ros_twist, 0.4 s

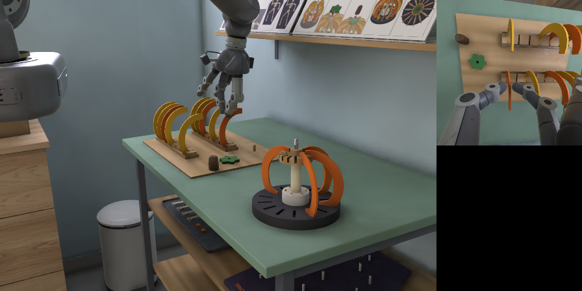R 574 460 137, -16 8 -98, -19 98 11, 11, tips 0 -18 175, 30 124 157, 0 16 178, -30 124 157. Base. Camera 232 -800 414, 23 93 -29, 97 -25 -3

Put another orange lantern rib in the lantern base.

twist: {linear: {x: 0.000, y: 0.002, z: -0.004}, angular: {x: -0.01, y: 0.00, z: 0.02}}
gripper: {position: 0.011}
thumb: {thumb_x: 0.000, thumb_y: 0.000, thumb_z: 0.000}
index: {index_x: 0.000, index_y: 0.000, index_z: 0.000}
middle: {middle_x: 0.000, middle_y: 0.000, middle_z: 0.000}
ring: {ring_x: 0.000, ring_y: 0.000, ring_z: 0.000}
cmd_vel: {linear: {x: 0.000, y: 0.000}, angular: {z: 0.000}}
